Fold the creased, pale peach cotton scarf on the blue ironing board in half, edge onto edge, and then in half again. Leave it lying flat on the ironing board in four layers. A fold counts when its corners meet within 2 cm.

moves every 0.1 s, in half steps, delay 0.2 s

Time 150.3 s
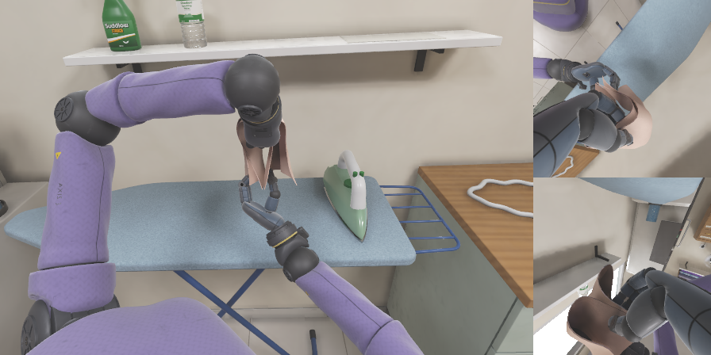C531 R496583388510415552402502521012t517522605i526550606m507550606e548612292 L497553390510506599501400506000t516468607i526453608m507452608e428540365

R499492484
hold
hold
hold
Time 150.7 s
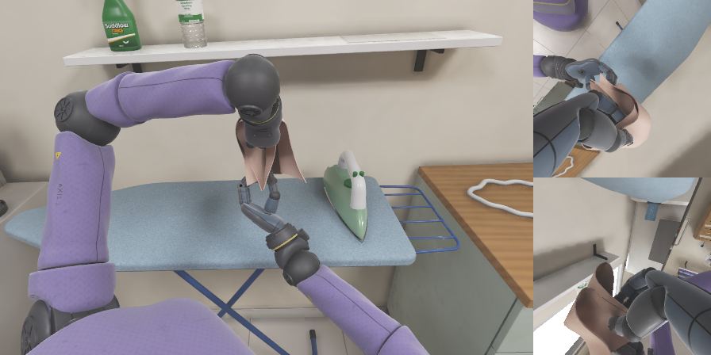C531 R496582385510415553402502521012t517522605i526550606m507550606e551613291 L497553390510506599501400506000t516468607i526453608m507452608e428540365

R497496496
Rt500504500i500497500m500498500
R500496496t500508498i500494498m500497499
Rt501512498i500492497m500496499
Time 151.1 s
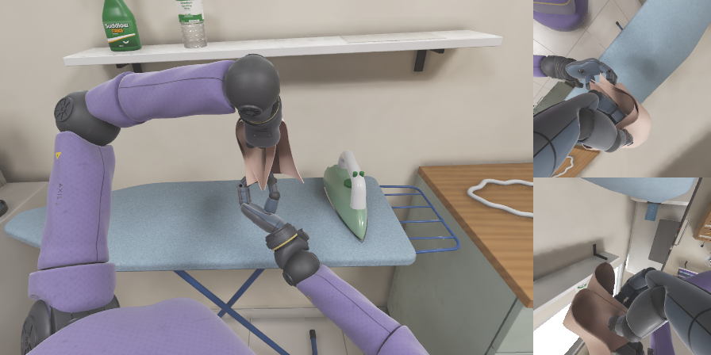C531 R496582385510415553402502521010t517524605i526549606m507549606e551613291 L497553390510506599501400506000t516468607i526453608m507452608e428540365

Rt501510498i500492497m500496499
hold
Rt501508498i500493497m500497499
Ri500492497m500496499
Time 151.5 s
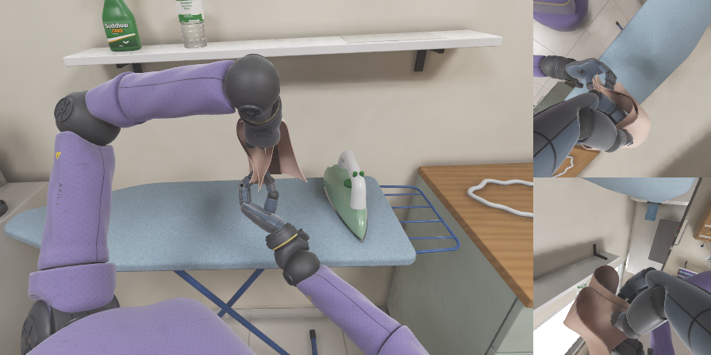C531 R496582385510415553402502521002t517529604i526546606m507546606e551613291 L497553390510506599501400506000t516468607i526453608m507452608e428540365

Rt501509498
hold
Ri500492496m500495498
Rt501510497i500491496
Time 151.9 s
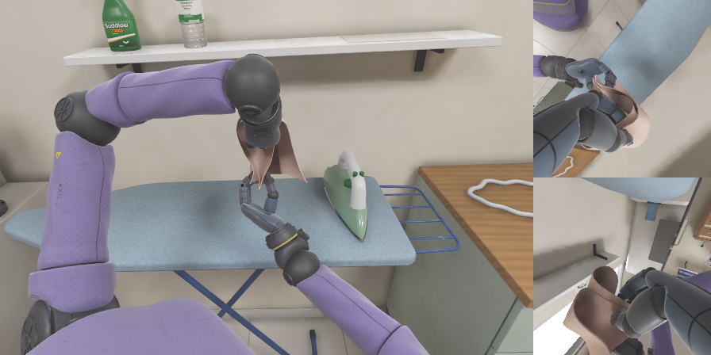C531 R496582385510415553402502521002t517529605i526546606m507546606e551613291 L497553390510506599501400506000t516468607i526453608m507452608e428540365

Rm500495498
hold
Rm500495498
hold
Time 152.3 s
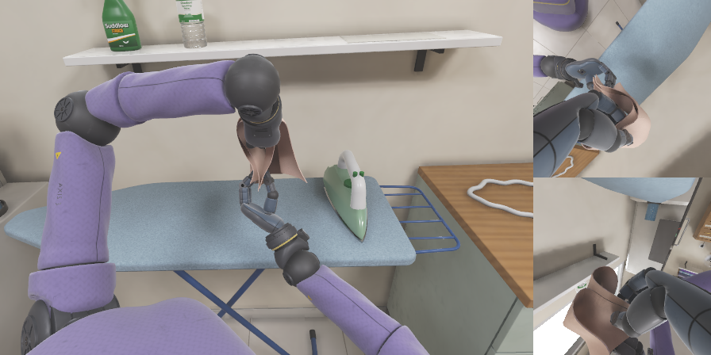C531 R496582385510415553402502521001t517529605i526546606m507546606e551613291 L497553390510506599501400506000t516468607i526453608m507452608e428540365

R499496497501500498500
R504502497500504491500i500491496 L496500500497502492500
R509508500498510481500 L491506504496506482500
R514510503498512474500t501511497 L487510507496510478500
R515510501497512471500m500495498 L486510509497512476500
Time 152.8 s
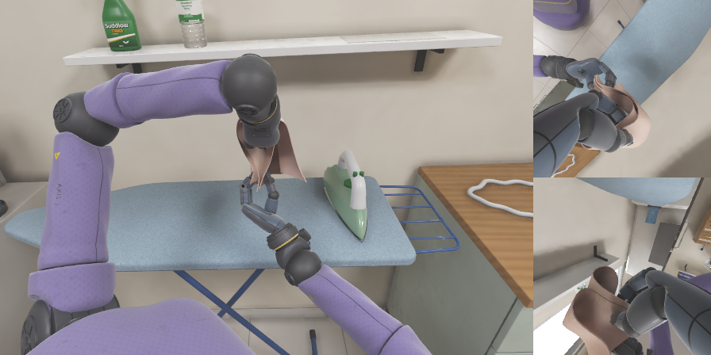C531 R497584386504415553404511525001t517528605i526545606m507545606e552612290 L496555391513507599493401508000t516468607i526453608m507452608e425542367

R515510501497512471500 L486512509497512476500
R513512500494514472500m500494498 L486514511494510477500
R512512502493514474500i500490496 L486516513494510477500
R513512500493512474500 L488516514494512477500
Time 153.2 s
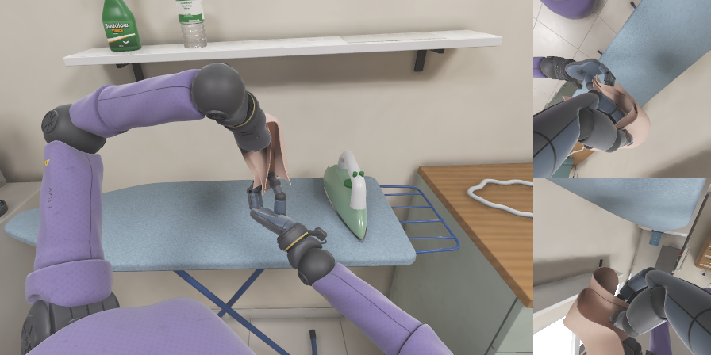C531 R500587387492418556411532533001t517528605i526545607m507545607e558608288 L493558394522508597476404513000t516468607i526452608m507452608e415549371

R515510501492512471500t501512496 L490518515494512477500
R513510500492514471500i500490495m500494497 L490518515494512477500
R513512500491514473500t501513496 L489520517491512478500
R511512501490512475500 L490522520491510478500
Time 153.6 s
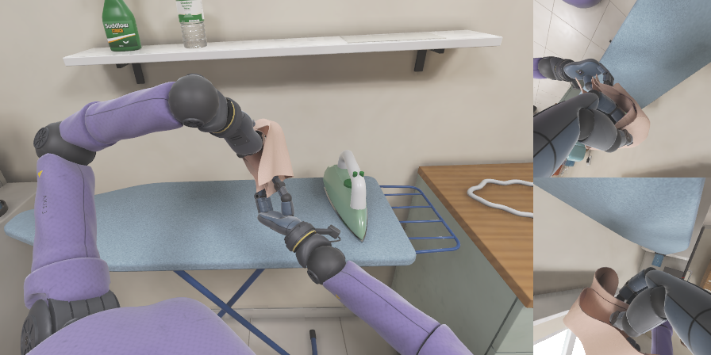C531 R502589388482423561422549538001t517528605i526545607m507545607e562606286 L491562397531508595463409520000t516468607i526452608m507452608e406558374

R513510500490512475500 L494524520491510478500
R513510500490514475500 L494524520491512478500
R512512499490512475500 L496526521490512479500
R510512498488512476500e491540495 L495526522490510479500
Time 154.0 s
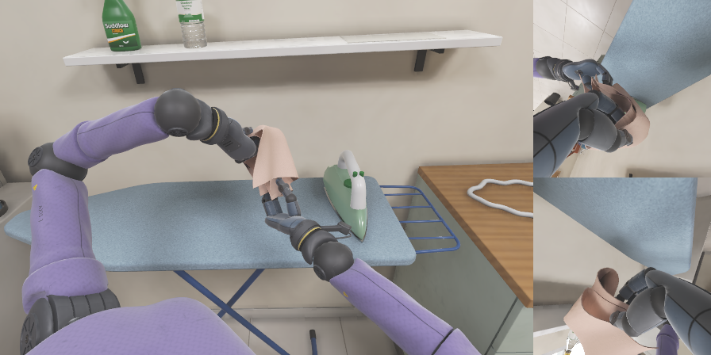C531 R505593390474433570438567541001t517528605i526545607m507545607e564610284 L490569402541508591449420531000t516468606i526452608m507452608e397569376

R513510497488514476500e495520497 L498528521489510478500
R512510499486514475500e502496501 L500528522489510478500
R513512500486514475500e508476502 L501530523489512478500
R513512500485514477500e510464503 L503532524488512480500
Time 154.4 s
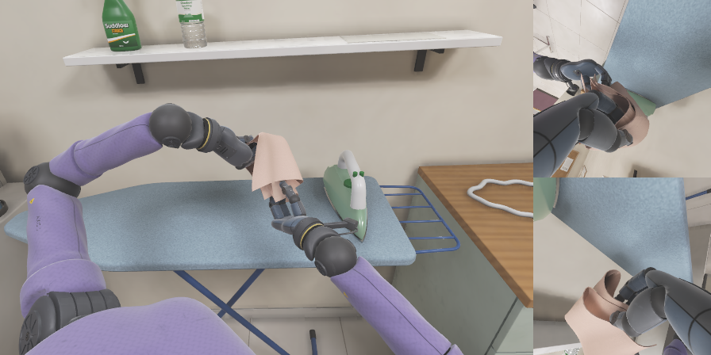C531 R507595391470444577454579539001t517528605i526545607m507545607e563615284 L490575406548509587441430540000t516468606i526452608m507452608e391579376

R512510499485512477500e510454503 L504532522488512480500
R512512499485512477500e507448504 L506534523488510480500
R512512499485512477500e505438503 L506534523486508479500
R512512499482510477500e503428504 L505534521485506481500
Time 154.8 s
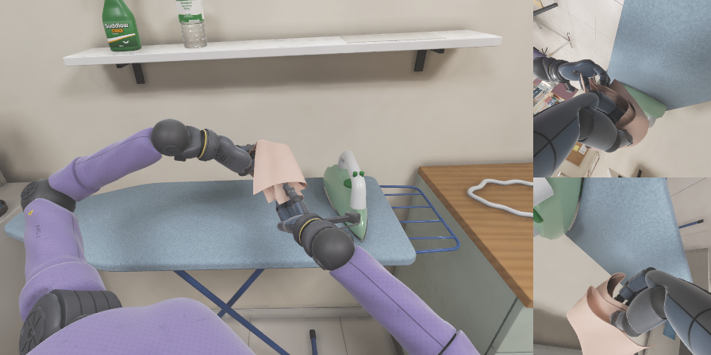C531 R510599392469460586475591533001t517528605i526545607m507545607e565606285 L491584412558509581435446552000t516468606i526452608m507452608e386587375

R513512500482506477500e498432504 L505536516485502481500
R516512499482502477500e495442502 L506536514485500481500
R514510498482500477500 L505536512485498481500
R512510499482500477500 L505538512485496481500
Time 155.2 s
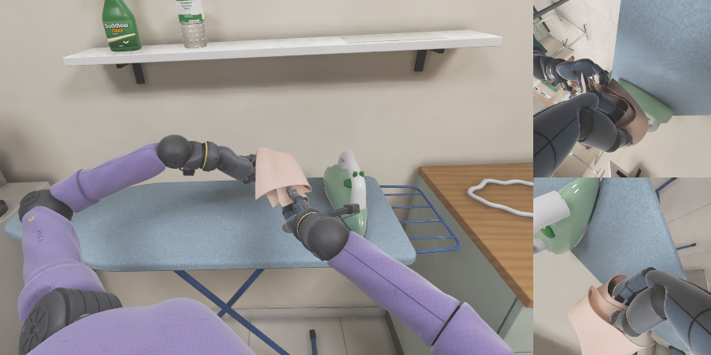C531 R512602393468475591489597523001t518528605i526545607m507545607e564592285 L492591415560510579430460559000t516468606i526452608m507452608e383592373

R513512500482500477500 L508540511485496481500
R515510501482500477500 L508540511485498481500
R510506498488500485500 L505528507489498486500
hold
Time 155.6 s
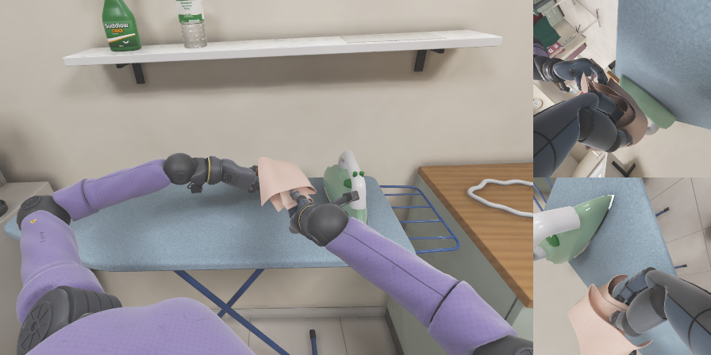C531 R515605395465492593506599510001t518528605i526545607m507545607e561585287 L494600417560510579424477561000t516468606i526452608m507452608e382595373

hold
hold
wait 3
R513520489493500496500 L509520496497500501500
R522544484485500494500 L520544492
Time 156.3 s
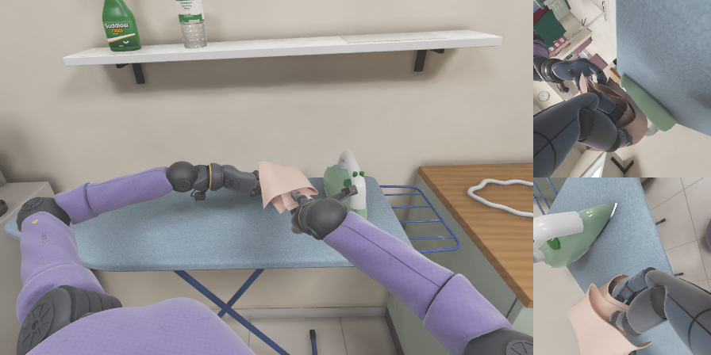C531 R515605395465495593509599508001t518528605i526545607m507545607e560585287 L494602418560510579423480561000t516468606i526453608m507452608e382595372

R527554482480500494500 L525556490497498501500
R527552482483500494500 L523554490496496500500
R525550482483500494500 L521550490496498500500
R524548483482500495500 L519546490496500500500
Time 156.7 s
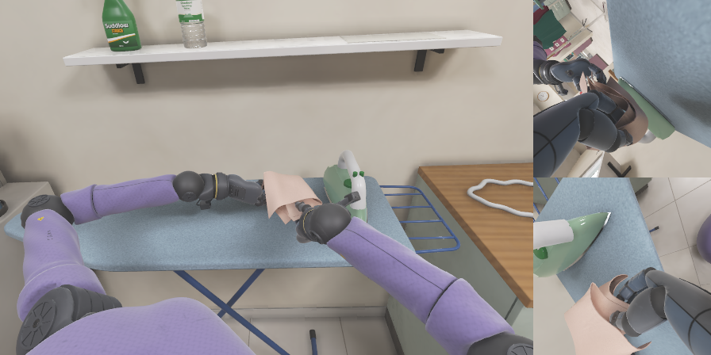C531 R519615393465507593513599498001t517528605i526545607m507545607e561587287 L498611416560512579423481561000t516468606i526453608m507452608e385595375

R513546484486500497500 L507544490495498502500
R494546481490502502500 L489544490494498503500
R479536480492502507500 L472532492493498505500
R470518484494502508500 L463516497495498506500
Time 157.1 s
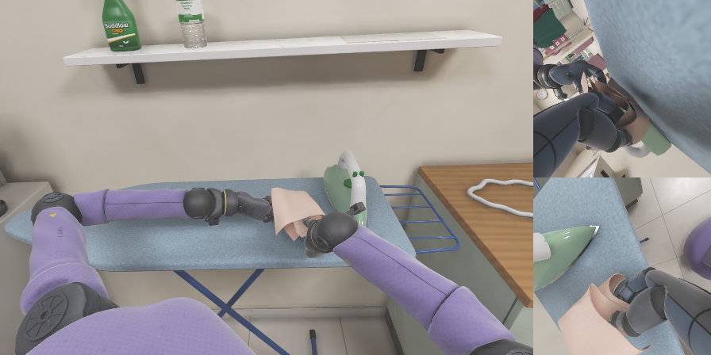C531 R522625390465518592516598487001t517528606i526545607m507545607e562590287 L501622413560515578423483562000t516468606i526452608m507452608e386596376

R464510486494502508500 L462506500495498504500
R463510490492502507500m500495498 L461506502495498504500
R463512490494502508500 L462508500495498504500
R463512490494502508500t501516496i500491496m500495498 L462506500495500504500
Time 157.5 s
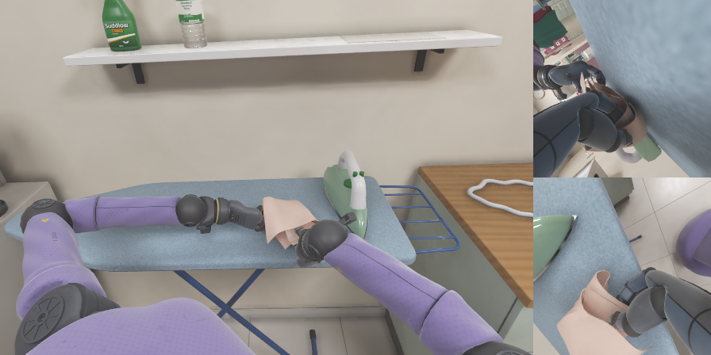C531 R515628389465521591510598481001t517526606i526543607m507543607e559591288 L493626412559520578424483563000t516468606i526452608m507452608e380598371

R465512489494502508500t501516495 L464504500495500504500
R478510491t501517495
Rt501518495i500491495m500495497 L493500501
R495508493
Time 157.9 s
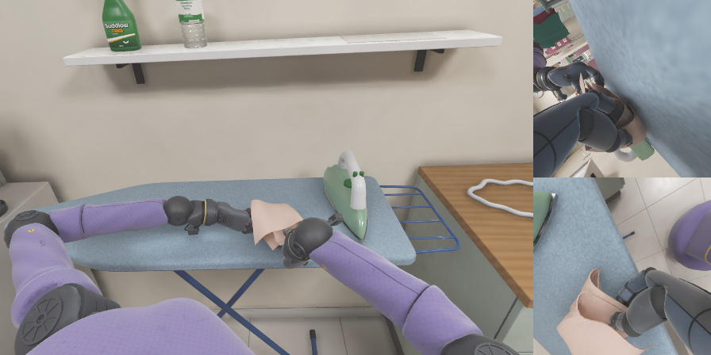C531 R509629388466523591507597478001t517525606i526541607m507541607e556591290 L486627411559523577424483563000t516468606i526452608m507452608e376601367

hold
Rt501519495
R497508494
Ri500492495
R499500497t501510497i500501498m500504499
R501492498t500495499i500518501m500520501
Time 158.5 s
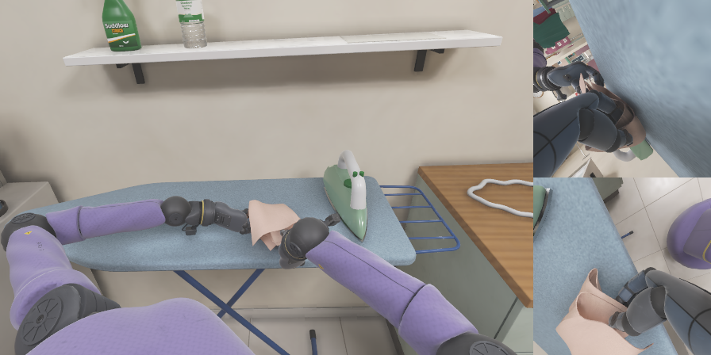C531 R509629388466523591507597478001t517525607i526541607m507541607e556591290 L486627411559523577424483563000t516468606i526452608m507452608e376601367

R501490498t500484499i500527500m500529500 L497498501
R502492496t500480499i500525499
R503498495t500485499i500526497m500519499 L501498498
R503502495t500493500i500522497m500516499
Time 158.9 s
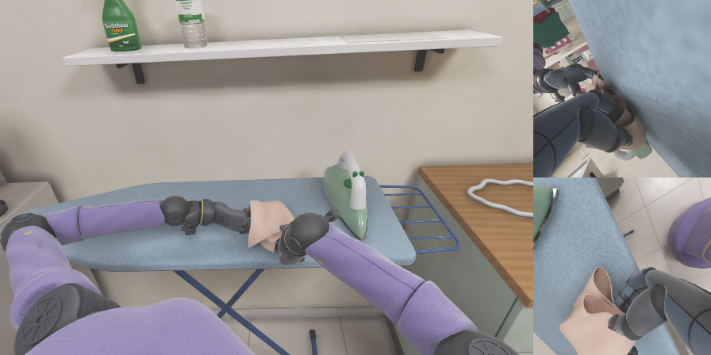C531 R508625389465523591506597478035t517511606i526562607m507562607e555590290 L486627412559523578424483563000t516468607i526453608m507453608e375601366

R502502496i500520497m500515499
R502502496i500518497m500512499
R503500495i500515497m500505500
R503498495m500499500
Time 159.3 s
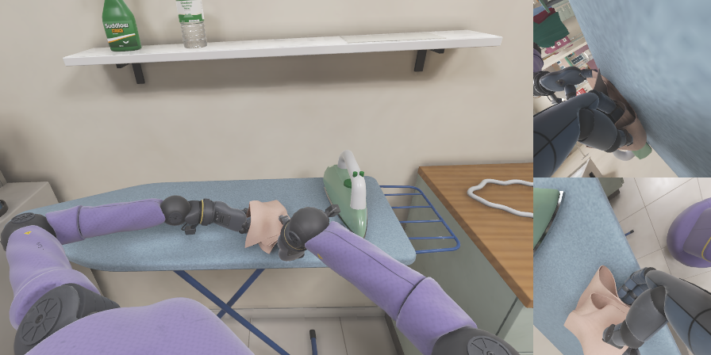C531 R508624389466523591506597478052t517507606i526575606m507575606e554589291 L486627412559524577424483563000t516468607i526453608m507453608e376601367

R502496496501500503500i500509498m500496501
R501492498i500507498
R499492497i500505499
Ri500501500
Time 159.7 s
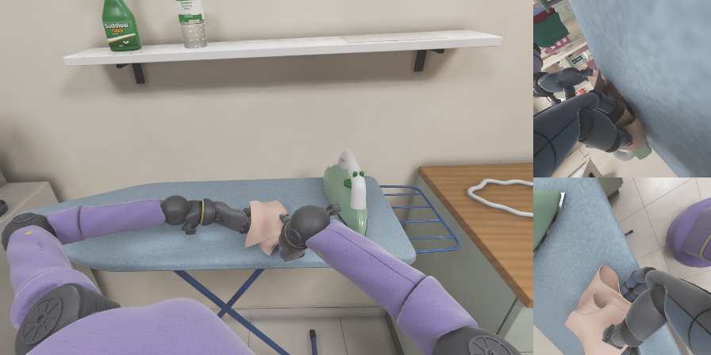C531 R509623389465523591505597477056t517507606i526578605m507578605e555589290 L486627412559524577424483563000t516468607i526453608m507453608e376601367

R499496497i500496501
Ri500495501
hold
hold
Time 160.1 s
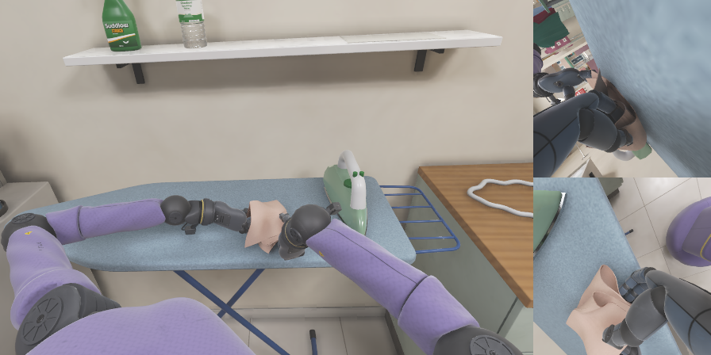C531 R509623389465523591505597478052t517507606i526575606m507575606e555589290 L486627412559524577424483563000t516468607i526453608m507453608e376601367

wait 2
R489498503497496501500
R478498509492494503500
R471500512490492502500
R471500512490492502500
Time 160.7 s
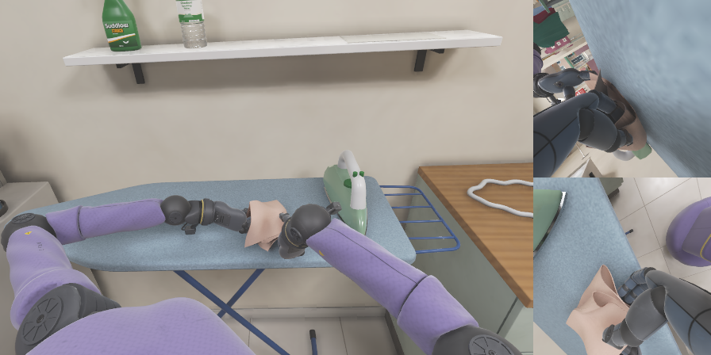C531 R507623390464524590505597476051t517507606i526573607m507573607e552589292 L486627412559524577424483563000t516468607i526453608m507453608e376601367

R474500511492492503500
R478500509492494503500e458496512
Re473490509
R496496500
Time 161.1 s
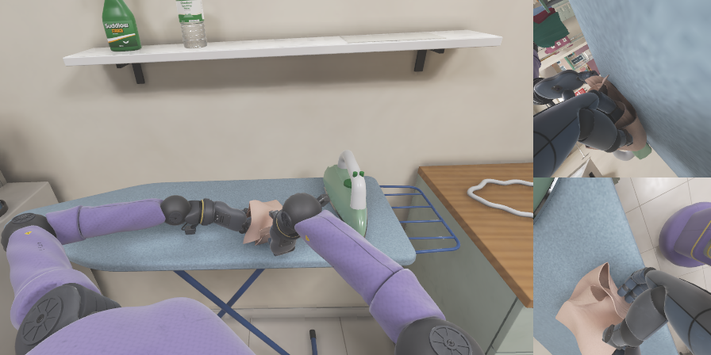C531 R501624394458530585505595469051t517507606i526573607m507573607e543589295 L486627412559524577424483563000t516468607i526453608m507453608e376601367

hold
hold
hold
R515498481
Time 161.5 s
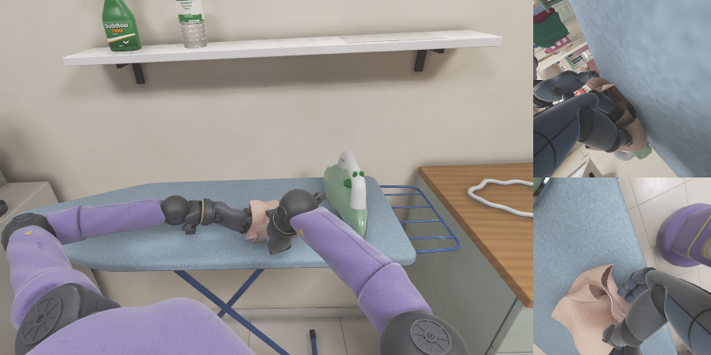C531 R500623394458531585505595468051t517507606i526573607m507573607e542589295 L486627412559524577424483563000t516468607i526453608m507453608e376601367

R528498467
R536496460
R533498458
R532498460
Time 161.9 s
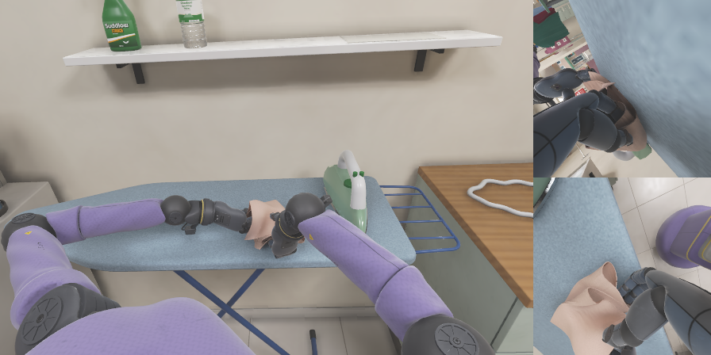C531 R505623389458530585505595468051t517507606i526573607m507573607e550587292 L486627412559524577424483563000t516468607i526453608m507453608e376601367

R532498460
R520496452
R507498447
R499498463
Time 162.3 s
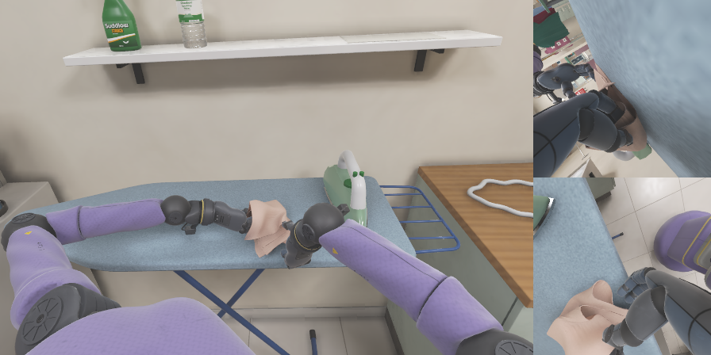C531 R511624379458530585505595468051t517507606i526573607m507573607e561586286 L486627412559524577424483563000t516468607i526453608m507453608e376601367

hold
hold
hold
hold
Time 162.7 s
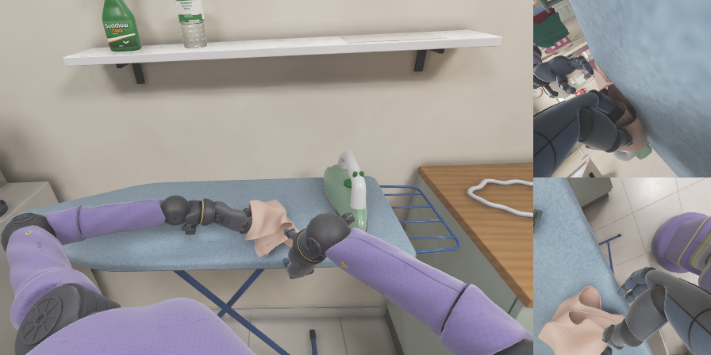C531 R511624376458531585505595468051t517507606i526573607m507573607e564585284 L486627412559524577424483563000t516468607i526453608m507453608e376601367

hold
R497494501494506512500t500503500i500495500m500495500
R495492504488514523500
R496490507487518529500i500495500m500495500
R496490507487518529500t500503500i500495500m500495500
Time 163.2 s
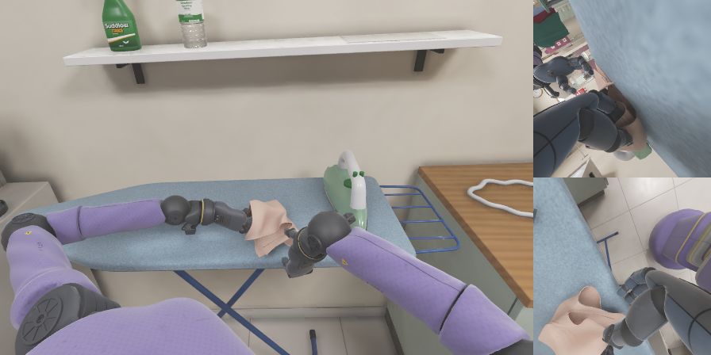C531 R510623377459531586495593464046t517509606i526570607m507570607e564586285 L486627412559524577424483563000t516468607i526453608m507453608e376601367

R496490507487518529500t500503500i500495500m500495500
R495490506485518528500t500503500i500495500m500495500
R495490506485518528500t500504500i500495500m500495500
R495492506487518529500t500504500i500495500m500495500
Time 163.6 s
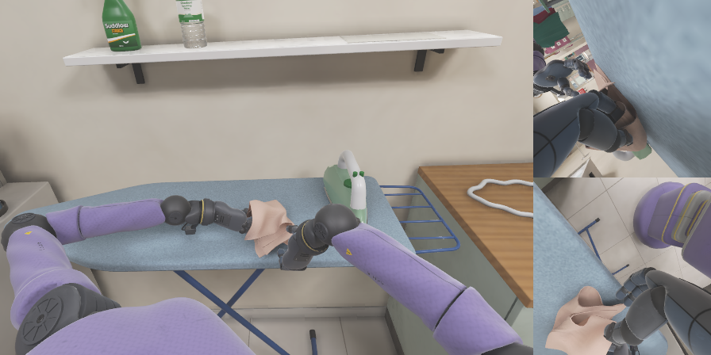C531 R510622379464531588470585457037t517512606i526564607m507564607e563590286 L486627412559524577424483563000t516468607i526453608m507453608e376601367

R495490506487518529500t500504500i500495500m500495500e494504503
R496490507487518529500t500505500i500495500m500495500e494496503
R496490507485516528500t500505500i500495500m500495500e491502504
R497490505485516528500t500506500i500495500m500495500e493514505 Le504504505
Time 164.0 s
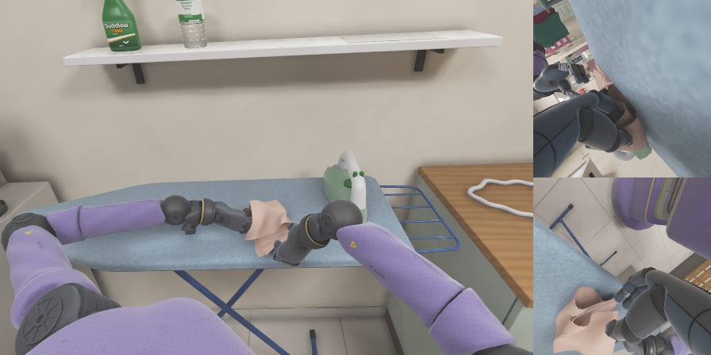C531 R509620381470534589444570455025t517517606i526557607m507557607e562590287 L486627412559524577424483563000t516468607i526453608m507453608e376601367

R495490504487518529500t500506500i500495500m500495500e495516504
R495492506487518529500t500506500i500495500m500495500e495510504
R496490507487518529500t500506500i500495500m500495500e495502506
R495490506486518527500t500506500i500495500m500495500
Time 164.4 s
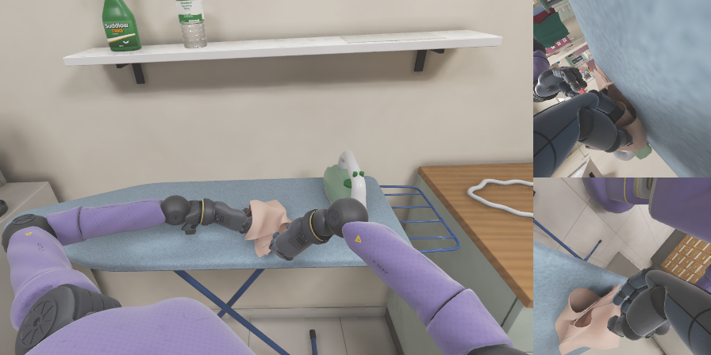C531 R508619383473536589427553457014t517523606i526552607m507552607e561592287 L486627412559524577424483563000t516468607i526453608m507453608e376602367

R494490508487516525500t499506500i500495500m500495500
R487496511490514524500t499506500i500495500m500495500
R476508517494508515500t500506500
R466518523t500507500
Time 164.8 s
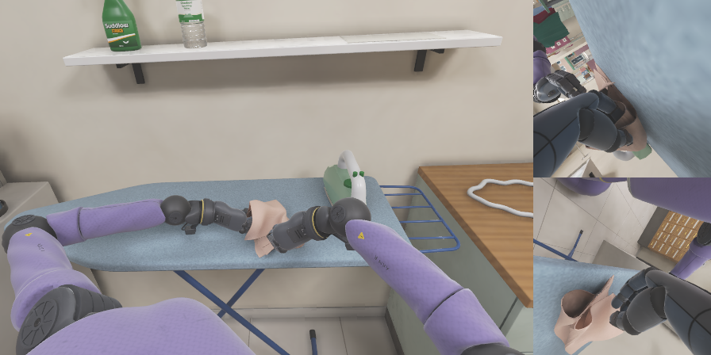C531 R506619386477540589413532463000t517530606i526545607m507545607e559593288 L486627412559524577424483563000t516468607i526453608m507453608e376602366

R463524524t500505498i500497499m500498499
R467526521t501508497i500495498m500497499
R477524515t501510496i500493497m500496498
R485520508t500504499i500497499m500498500
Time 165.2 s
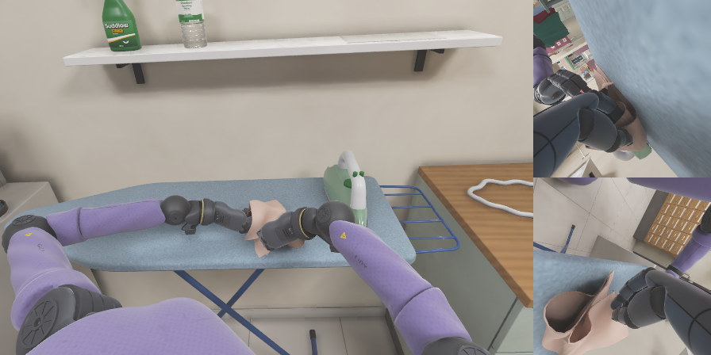C531 R499624391477540589413531463000t517535605i526544606m507544606e550597293 L486627412559524577424483563000t516468607i526453608m507453608e376602366

R492510503t500503499i500498499m500499500
hold
Rt500503499
hold
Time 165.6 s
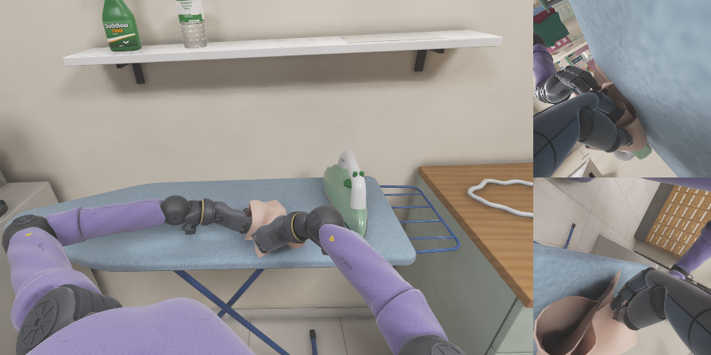C531 R497627393477540589413532463000t517535605i526543607m507543607e547599294 L486627412559524577424483563000t516468607i526453608m507453608e376602366

hold
hold
R500498496
hold
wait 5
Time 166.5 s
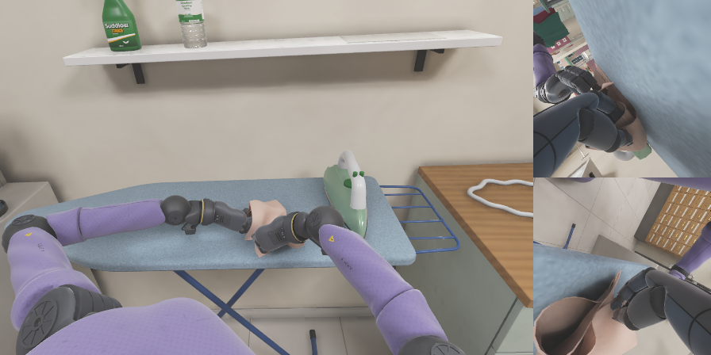C531 R497627393477540589413532463000t517535605i526543607m507543607e547599294 L486627412559524577424483563000t516468607i526453608m507453608e376602366

hold
hold
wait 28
R499500497493506510500
R501504498486512522500
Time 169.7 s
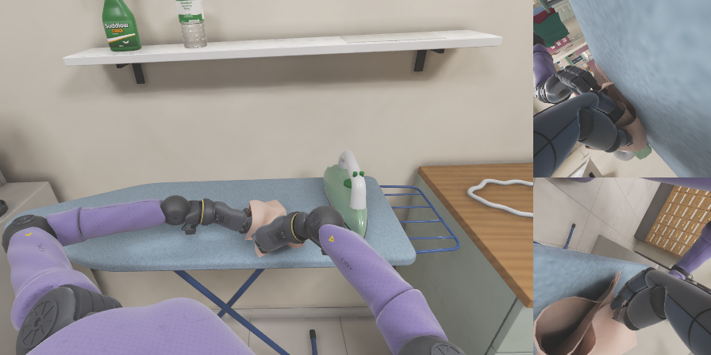C531 R497627393477540589413532463000t517535605i526543607m507543607e547599294 L486627412559524577424483563000t516468607i526453608m507453608e376602366

R501508498484514528500
R502508496485514524500
R500508496490508515500
R500508496
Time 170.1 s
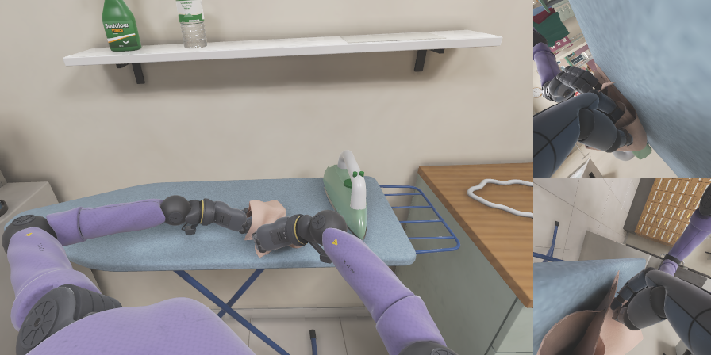C531 R497629393478546586406512469000t517535605i526543607m507543607e547602294 L486627412559524577424483563000t516468607i526453608m507453608e376602367

R499506497t501505498i500496498m500498499
Rt501510496i500493496m500496498
Rt501512496i500491496m500495498
Ri500492496
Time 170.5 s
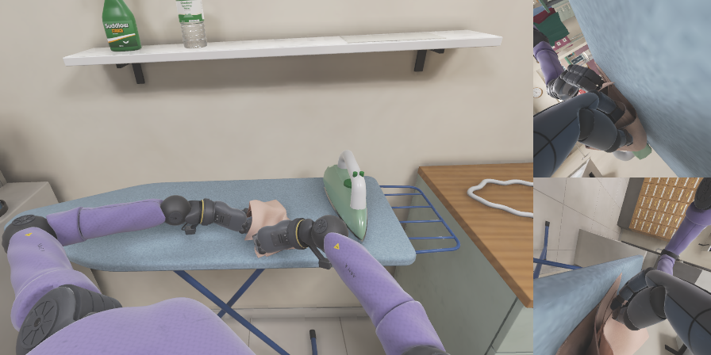C531 R497631393478547586405510470000t517536605i526542606m507542606e547604294 L486627412559524577424483563000t516468607i526453608m507453608e376602366

Rt501511496
R500500496
R500502496
R502502496
hold
R502502496500502500500i500492496
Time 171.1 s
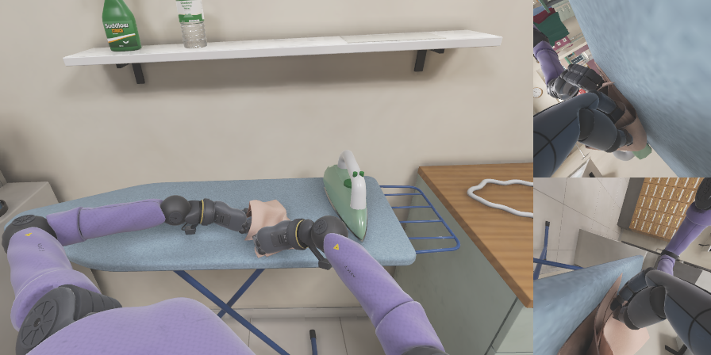C531 R497631393478546586405510470000t517536605i526542606m507542606e547604294 L486627412559524577424483563000t516468607i526453608m507453608e376602367

hold
hold
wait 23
R501502494 L499498502
R503502490 L495498504
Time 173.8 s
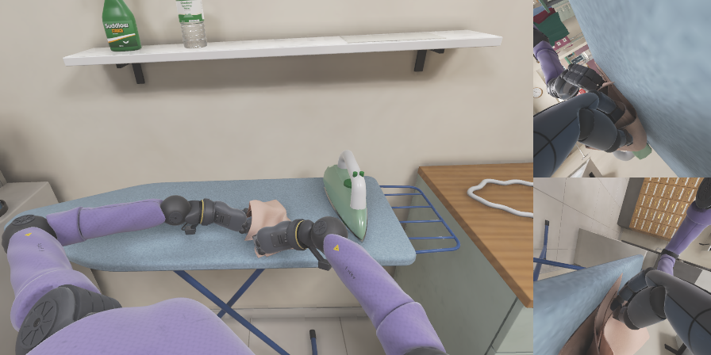C531 R497631393478546586405509471000t517536605i526542606m507542606e548604294 L486627412559524577424483563000t516468607i526453608m507453608e376602367

R504500488 L495498506500500500500
R504500488t501511496 L495496506
R502502488 L496496507
R502502488 L495496506
